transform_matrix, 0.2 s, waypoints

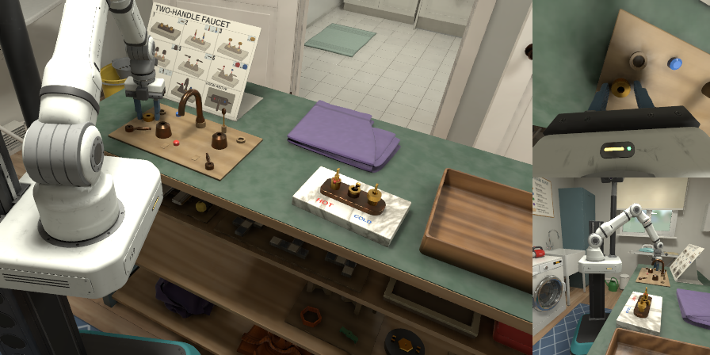R 8 566 22, 0 0 -100, 100 6 0, 45. Base. Camera 461 -622 753, -5 79 -61, 99 10 6
matrix: -0.065 0.998 -0.003 0.008 0.998 0.065 0.002 0.566 0.002 -0.002 -1.000 0.022; gripper: 0.045
base: 0.000 0.000 0.000

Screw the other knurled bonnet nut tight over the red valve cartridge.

matrix: -0.064 0.998 -0.003 0.008 0.998 0.064 0.003 0.566 0.003 -0.002 -1.000 0.022; gripper: 0.005
